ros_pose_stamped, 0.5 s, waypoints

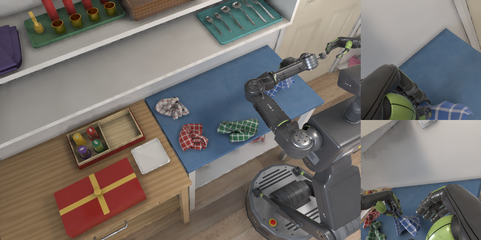R 409 -330 1062, -24 91 -34, 97 26 1, 40, tips 15 19 124, 21 74 125, 4 75 126, -12 75 122, -28 77 109. L 460 -104 978, 2 -2 -100, -100 3 -2, 0, tips 16 -37 125, 21 -51 126, 4 -49 127, -13 -47 122, -28 -49 109. Base. Camera -269 856 2206, 50 -21 -84, -45 -89 -4
right_pose: {position: {x: 0.4085, y: -0.3299, z: 1.0622}, orientation: {x: -0.496, y: -0.651, z: -0.351, w: 0.454}}
right_gripper: {position: 0.0404}
right_thumb: {thumb_x: 0.0151, thumb_y: 0.0192, thumb_z: 0.1241}
right_index: {index_x: 0.0207, index_y: 0.0744, index_z: 0.1251}
right_middle: {middle_x: 0.0037, middle_y: 0.0748, middle_z: 0.1256}
right_ring: {ring_x: -0.0124, ring_y: 0.0750, ring_z: 0.1215}
right_little: {little_x: -0.0278, little_y: 0.0769, little_z: 0.1089}
left_pose: {position: {x: 0.4599, y: -0.1039, z: 0.9780}, orientation: {x: -0.697, y: 0.717, z: -0.013, w: 0.003}}
left_gripper: {position: 0.0000}
left_thumb: {thumb_x: 0.0159, thumb_y: -0.0371, thumb_z: 0.1253}
left_index: {index_x: 0.0210, index_y: -0.0508, index_z: 0.1258}
left_middle: {middle_x: 0.0044, middle_y: -0.0495, middle_z: 0.1265}
left_ring: {ring_x: -0.0126, ring_y: -0.0468, ring_z: 0.1219}
left_little: {little_x: -0.0279, little_y: -0.0491, little_z: 0.1093}
base: {forward: 0.0000, left: 0.0000, turn_left: 0.000}

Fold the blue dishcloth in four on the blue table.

right_pose: {position: {x: 0.4086, y: -0.3300, z: 1.0622}, orientation: {x: -0.496, y: -0.652, z: -0.351, w: 0.454}}
right_thumb: {thumb_x: 0.0150, thumb_y: 0.0193, thumb_z: 0.1242}
right_middle: {middle_x: 0.0037, middle_y: 0.0749, middle_z: 0.1256}
right_ring: {ring_x: -0.0129, ring_y: 0.0753, ring_z: 0.1212}
left_pose: {position: {x: 0.4470, y: -0.1063, z: 1.0522}, orientation: {x: -0.675, y: 0.737, z: -0.031, w: 0.020}}
left_thumb: {thumb_x: 0.0165, thumb_y: -0.0552, thumb_z: 0.1192}
left_index: {index_x: 0.0199, index_y: -0.0405, index_z: 0.1217}
left_middle: {middle_x: 0.0039, middle_y: -0.0435, middle_z: 0.1239}
left_ring: {ring_x: -0.0125, ring_y: -0.0466, ring_z: 0.1219}
base: {forward: 0.0001, left: -0.0002, turn_left: 0.000}
